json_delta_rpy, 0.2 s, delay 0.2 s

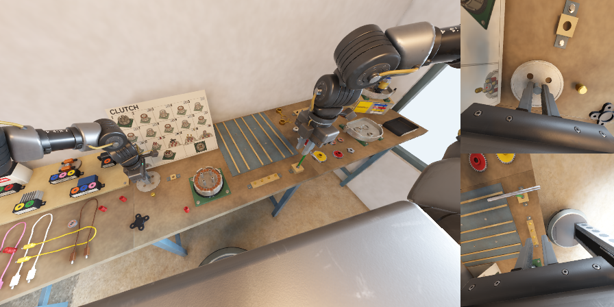R 382 -347 242, 0 0 -100, -99 -11 0, 18. L 556 254 16, 0 0 -100, -100 -9 0, 17. Base. Head -15 51. Camera 123 -20 639, 60 -16 -78, -26 -96 0

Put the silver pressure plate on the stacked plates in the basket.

{"left": {"position": {"x": -2.5, "y": -5.0, "z": 18.6}, "grip": 0.07}}
